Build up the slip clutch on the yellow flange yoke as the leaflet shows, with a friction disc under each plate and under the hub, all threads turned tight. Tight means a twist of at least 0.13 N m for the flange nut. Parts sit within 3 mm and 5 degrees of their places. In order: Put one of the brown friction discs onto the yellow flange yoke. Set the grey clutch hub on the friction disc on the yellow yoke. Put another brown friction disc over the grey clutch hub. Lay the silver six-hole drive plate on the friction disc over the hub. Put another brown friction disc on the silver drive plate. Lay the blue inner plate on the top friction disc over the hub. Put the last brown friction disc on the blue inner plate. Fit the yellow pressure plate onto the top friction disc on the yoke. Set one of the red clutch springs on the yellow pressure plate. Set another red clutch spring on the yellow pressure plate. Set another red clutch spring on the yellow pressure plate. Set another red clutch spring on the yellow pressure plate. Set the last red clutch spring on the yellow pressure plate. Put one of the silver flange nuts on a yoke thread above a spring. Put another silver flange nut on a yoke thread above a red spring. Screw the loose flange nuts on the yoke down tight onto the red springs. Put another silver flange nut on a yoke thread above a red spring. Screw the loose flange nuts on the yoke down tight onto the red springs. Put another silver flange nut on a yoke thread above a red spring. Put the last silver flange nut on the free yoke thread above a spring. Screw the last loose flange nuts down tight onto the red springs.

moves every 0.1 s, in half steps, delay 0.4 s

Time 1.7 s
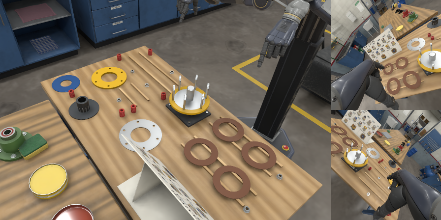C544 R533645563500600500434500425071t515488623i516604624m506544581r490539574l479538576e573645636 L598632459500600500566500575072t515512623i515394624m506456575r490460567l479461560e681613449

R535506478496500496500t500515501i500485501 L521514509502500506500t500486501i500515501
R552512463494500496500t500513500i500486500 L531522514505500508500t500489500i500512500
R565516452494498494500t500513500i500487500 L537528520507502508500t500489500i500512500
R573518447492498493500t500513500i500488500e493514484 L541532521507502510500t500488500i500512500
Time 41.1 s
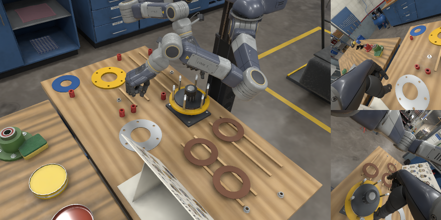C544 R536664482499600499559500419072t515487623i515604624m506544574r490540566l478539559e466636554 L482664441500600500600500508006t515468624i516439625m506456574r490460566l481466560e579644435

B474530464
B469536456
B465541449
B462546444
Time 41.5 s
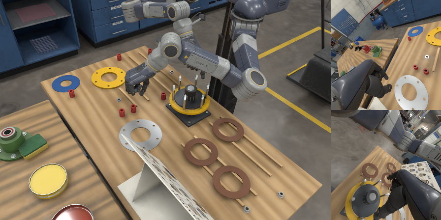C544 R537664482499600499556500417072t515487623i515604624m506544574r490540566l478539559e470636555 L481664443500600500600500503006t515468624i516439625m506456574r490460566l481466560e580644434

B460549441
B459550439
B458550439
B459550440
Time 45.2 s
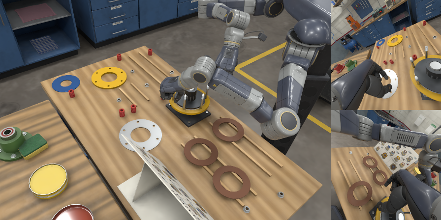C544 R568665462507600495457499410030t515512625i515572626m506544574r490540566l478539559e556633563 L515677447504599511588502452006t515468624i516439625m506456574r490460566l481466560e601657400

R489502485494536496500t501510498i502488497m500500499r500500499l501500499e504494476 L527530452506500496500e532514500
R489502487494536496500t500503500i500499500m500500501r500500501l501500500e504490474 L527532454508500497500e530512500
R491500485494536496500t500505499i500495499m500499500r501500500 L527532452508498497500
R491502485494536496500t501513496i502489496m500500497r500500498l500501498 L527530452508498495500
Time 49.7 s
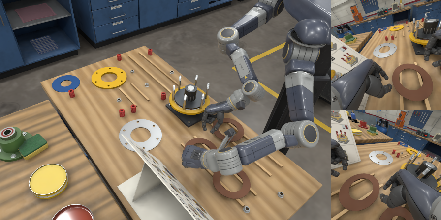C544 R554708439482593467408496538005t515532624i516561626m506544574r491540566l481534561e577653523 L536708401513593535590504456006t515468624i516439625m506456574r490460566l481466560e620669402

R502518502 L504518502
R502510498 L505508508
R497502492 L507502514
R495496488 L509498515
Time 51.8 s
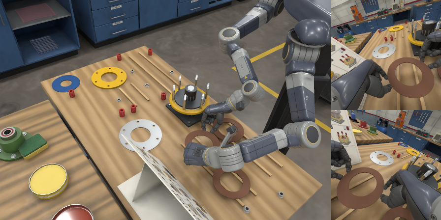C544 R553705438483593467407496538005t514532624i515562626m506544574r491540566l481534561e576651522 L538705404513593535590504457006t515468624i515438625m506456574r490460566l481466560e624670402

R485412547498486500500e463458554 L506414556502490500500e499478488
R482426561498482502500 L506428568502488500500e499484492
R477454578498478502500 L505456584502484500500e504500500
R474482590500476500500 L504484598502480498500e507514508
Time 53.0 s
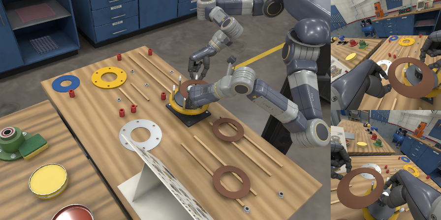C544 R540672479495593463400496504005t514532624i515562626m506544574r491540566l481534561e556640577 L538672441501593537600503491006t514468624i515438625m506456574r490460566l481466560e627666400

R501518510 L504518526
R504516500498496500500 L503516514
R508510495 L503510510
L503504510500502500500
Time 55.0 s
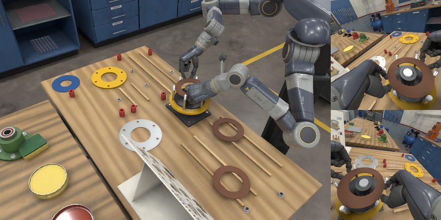C544 R534688501504593463401498485006t514532624i515562626m506544574r491540566l481534561e567651602 L538689463495593537600502510006t514468624i515438625m506456574r490460566l481466560e626676406

R508514493 L503514510
L503504510
hold
hold
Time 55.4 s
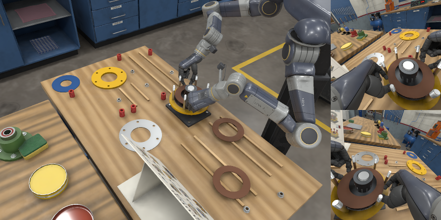C544 R534698501503593464401498485006t514532624i515562626m506544574r491540566l481534561e569656602 L539698463495593537600502510006t514468624i515438625m506456574r490460566l481466560e632680410

R504498504 L504498502
R505496512 L504496494
R503484514 L503484490
R501466510 L503466490
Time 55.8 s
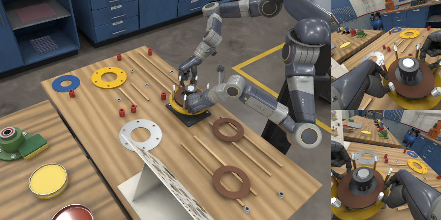C544 R534700501503593463401498485006t514532624i515562626m506544574r491540566l481534561e569657602 L539700463495593537600502510006t514468624i515438625m506456574r490460566l481466560e632681411

R500446506e490468507 L504446496e476474475
R502458504e490474503 L502458500e479478479
Re496490502 Le492492493
hold
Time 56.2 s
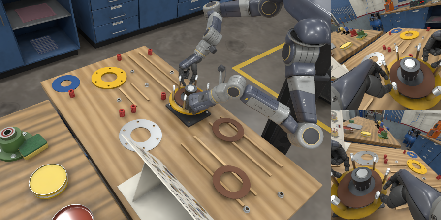C544 R534698502504593463401498484005t515532624i516562626m506544574r491540566l481534561e570657604 L539699462495593538600502509006t515468624i516439625m506456574r490460566l481466560e633680410

R502494502 L502494502
R500472504 L502472500
R500450504 L502450496
R500442504500502502500 L502442496500498500500
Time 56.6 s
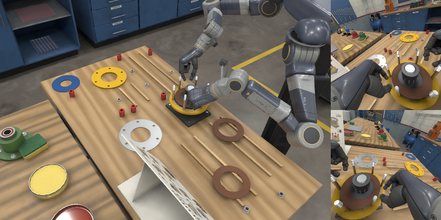C544 R534691503504593463401498484005t515532624i516562626m506544574r491540566l481534561e568653605 L539691461495593537600502509006t515468624i516439625m506456574r490460566l481466560e630677407

R500444504e488464499 L502444498
R502454504e492472499 L502454500
R502468502e494480496 L502466500
R502482502e498492498 L502482502
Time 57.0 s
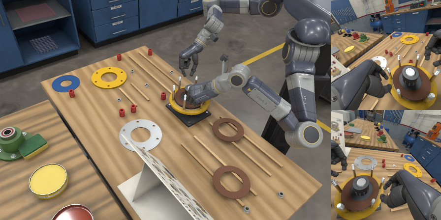C544 R533684504503593463401497485005t515532624i516562626m506544574r491540566l481534561e568650605 L539684460495593537600502509006t515468624i516439625m506456574r490460566l481466560e627674405

R502494502e500500502
hold
hold
hold
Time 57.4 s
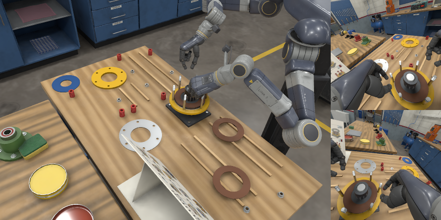C544 R533676504503593463401497485005t515532624i516562626m506544574r491540566l481534561e566644604 L539676460495593537600502510006t515468624i516439625m506456574r490460566l481466560e622668401

hold
hold
L502500500
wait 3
Lt500502501i500497501
Lt500512502i499485503
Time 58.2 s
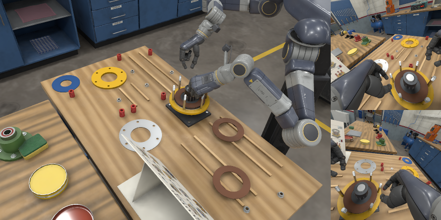C544 R533675504503593463401497485005t515532624i516562626m506544574r491540566l481534561e566644604 L539675460495593538600502510006t515468624i516439625m506456574r490460566l481466560e622668401

Lt500527502i499470502l500499500
Lt500536499i500465498l499498499
Lt500531497i500472496l499497501
hold
Lt500508498l500498500
Ll500499500
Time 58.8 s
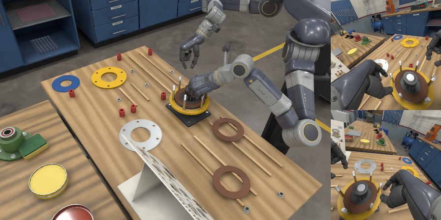C544 R533675504503593463401497485005t515532624i516562626m506544574r491540566l481534561e566644604 L539675460495593538600502510027t515481626i515422628m506456574r490460566l480466560e622668401

Ll500499500
Ll500499500
hold
Ll500499499
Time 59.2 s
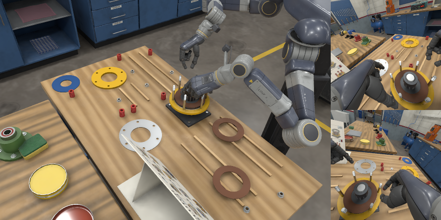C544 R533675504503593463401497485005t515532624i516562626m506544574r491540566l481534561e566644604 L539675460495593538600502510072t515512623i515395624m506456574r490460566l479462561e622668401

hold
Rt500498501i499504501
Rt500487502i499516502
Rt500471502i499531501l500501500
Rt500464499i500536498
Rt500470497i501527496l499503498
Rl499503500
Rt500493498
Rl500501500
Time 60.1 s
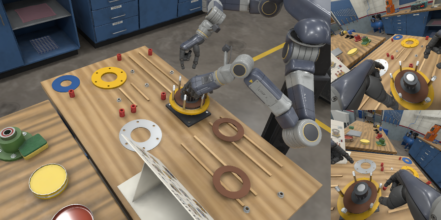C544 R533675504503593463401497485028t515518626i514579628m506544574r491540566l481534561e566644604 L539675460495593538600502510072t515512623i515395624m506456574r490460566l479461560e622668401

Rl500501500
hold
Rl500501500
hold
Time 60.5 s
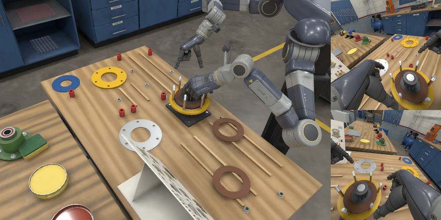C544 R533675504503593463401497485070t515489623i515605624m506544574r491540566l479537560e566644604 L539675460495593538600502510072t515512623i515395624m506456574r490460566l479461560e622668401

hold
B502497504
B506492513
B512485525
B517478536
B522472545
B527468553
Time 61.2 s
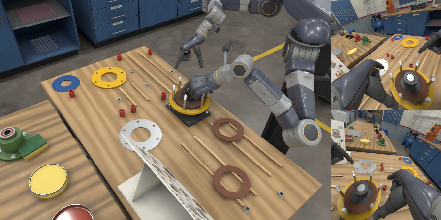C544 R533675504503593463401497485071t515488623i515605624m506544574r491540566l479539560e565644605 L539675460495592538599502510072t515512623i515395624m506456574r490460566l479461560e622668401

B531464561
B533460567
B536457572
B538456575
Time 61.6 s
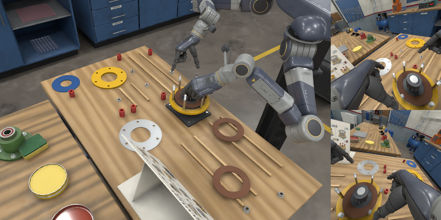C544 R528675501507593464403497475071t515488623i515605624m506544574r491540566l479539560e549644605 L538675458491593537598502520072t515512623i515395624m506456574r490460566l479461560e627668408

B539455577
B539455577
B538456575
B536458572
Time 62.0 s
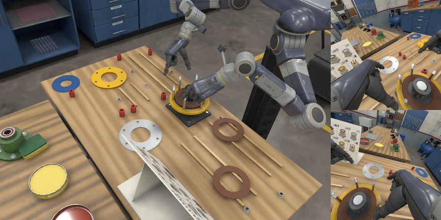C544 R519675494514593466411497455071t515488623i515605624m506544574r491540566l479539560e519644599 L538675454483593534592502540072t515512623i515395624m506456574r490460566l479461560e634668423

B533460567
B530464561
B526469553
B521474544
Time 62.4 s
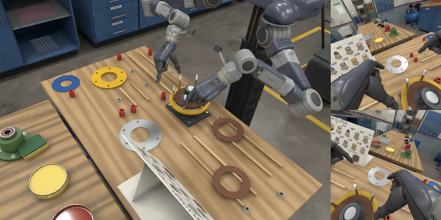C544 R511675485521593469422497438071t515488623i515605624m506544574r491540566l479539560e485644586 L537675449477593530581502558072t515512623i515395624m506456574r490460566l479461560e639668442

B516479534
B512485524
B506492514
hold
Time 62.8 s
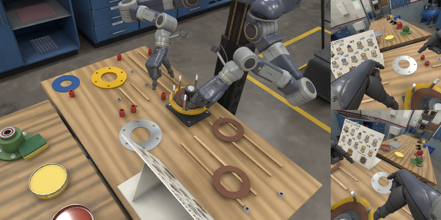C544 R505675474527593474437497422071t515488623i515605624m506544574r491540566l479539560e461644569 L538675445471593524567502574072t515512623i515395624m506456574r490460566l479461560e640668457

hold
hold
hold
L496500500
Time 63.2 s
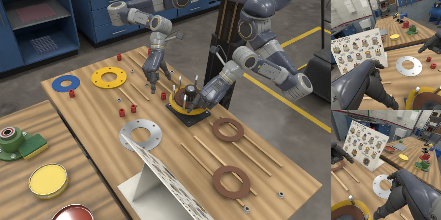C544 R503675469529593477443497418071t515488623i515605624m506544574r491540566l479539560e452644561 L539675443469593522561502579072t515512623i515395624m506456574r490460566l479461560e639668464

hold
hold
hold
hold
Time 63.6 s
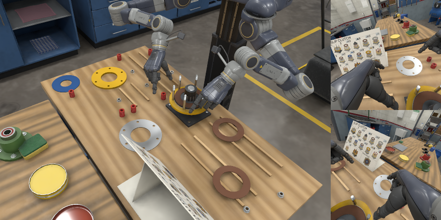C544 R504675469529593477444497417071t515488623i515605624m506544574r491540566l479539560e452644561 L540675443469592522561502580072t515512623i515395624m506456574r490460566l479461560e640668464

hold
hold
hold
R498500500500496500500t500511501i499494501 L496498500500504500500t500494502i500513502
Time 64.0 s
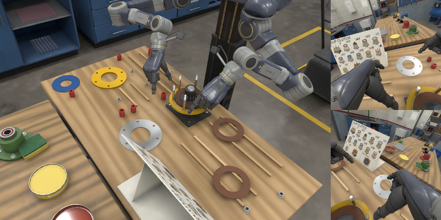C544 R504675469529593477444497417071t515488623i515605624m506544574r491540566l479539560e452644561 L540675443469593522561502579072t515512623i515395624m506456574r490460566l479461560e639668464

R494504498500492502500t500516500i499488501 L490498499498510498500t500488502i500518498
R488506495502486504500t500515498i500488501 L482498495496518496500t500489501i500515495
R483510491504480504500t500511492i500492498 L473498492496526496500t500490499i500513485
R481512487502474506500t500510486i500491489 L469498488496532494500t500492495i500504493
R481514487503472508500t500503494i500490485 L467498488494534494500t500490489i500503492
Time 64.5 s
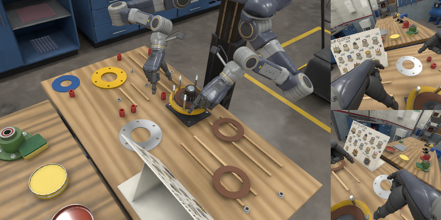C544 R504675469529593477445497417067t515491624i515602625m506544574r491540566l479539560e452644561 L539675443469593522562502579069t515511623i515398624m506456574r490460566l479461560e639668463

R481514487502472506500t500503493i500497492e498492502 L467496488494536496500t500490489i500499500
R481512487502472506500t500502496i500500497 L467496488494536496500t500488499i501509496m500500499r500500499l500500499
R479512487501472508500t500505496i500499502m500500499r499500499l500500499 L467496490492534497500t499502502i500501499m500501500r500500501l501500500
R481514487501470508500t500500499i501498497m500499500r499500500 L465498490492534497500t500501494i500499498m500500501r500500501
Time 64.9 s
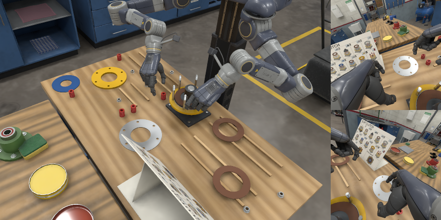C544 R501677467529594483455498411042t515509619i515589625m506544574r491540566l479539560e451644563 L535675441475594524573502568045t515498624i515419614m506456574r490460566l479461560e635664457

R481514487501470508500t500502500i501498499 L465498490492534497500t500497497i500502500m500500499r500500499l500500499e460476471
R481514489501472508500t500504500i501495499m500500497r500500498l500501498 L467496490492534499500t501487496i502511497m500500497r500500497l500500497e458474473
R481514489501472508500t501508499i501492499m500500497r500500497l501500497 L467496490492536499500t500501499i500499500m500500501r500499500l500500501
R481514487501472508500t500506499i500494499m500500497r500500497l501501497 L467496490492536499500t500505496m500500502r500500501l500500502
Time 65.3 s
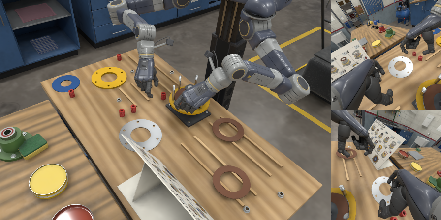C544 R496681463526596492478498402033t515514609i515581614m506544574r490540566l479539560e451643563 L527675438487596525590501543030t515485617i516424610m506457574r490460566l479461559e627660450

R481514487501472508500t500495500i499505498m500500503r500500502l500500502 L467498490492534499500i499492501
R481514489499472508500r500500502l500500502 L469498490490534501500
R481516489499470508500r500500502e509504481 L469500490490534501500
R479518489499470508500r500500501l500500501 L467504492492536501500
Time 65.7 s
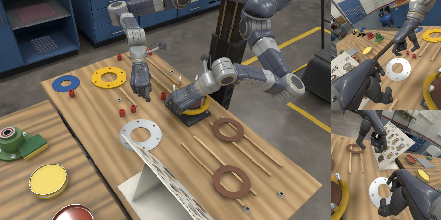C544 R491684460522598498501498400025t516519609i516575612m506543572r490540564l479539558e452644561 L520675435496598521599501517022t516479612i517428609m506457573r490460564l479461558e617655444

R479524491497470508500 L466522494492536503500
R478532495497470508500 L466542496490534503500
R474540498497468508500 L466564500490534503500e452512503
R472548498497468510500 L466582502492536503500e450516507
